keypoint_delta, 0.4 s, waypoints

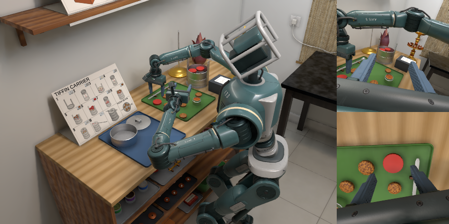R -95 973 1604, 1 100 0, -87 0 49, 70. L 52 801 1381, 28 -1 96, 96 -1 -28, 68. Base. Camera 1050, -1 57 82, 100 3 0

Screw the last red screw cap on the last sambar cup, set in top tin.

R500558500 L500500500500500500500499500 B500500500
